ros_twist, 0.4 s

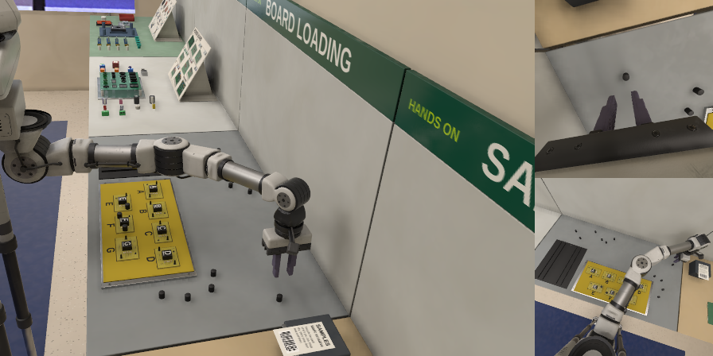R 822 -358 930, 1 0 -100, -100 0 -1, 27. Base. Camera 410 -1251 1729, 32 82 -48, 95 -32 9

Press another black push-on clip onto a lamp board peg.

twist: {linear: {x: -0.019, y: -0.042, z: -0.062}, angular: {x: 0.00, y: 0.00, z: -0.02}}
gripper: {position: 0.027}
cmd_vel: {linear: {x: 0.000, y: 0.000}, angular: {z: 0.000}}
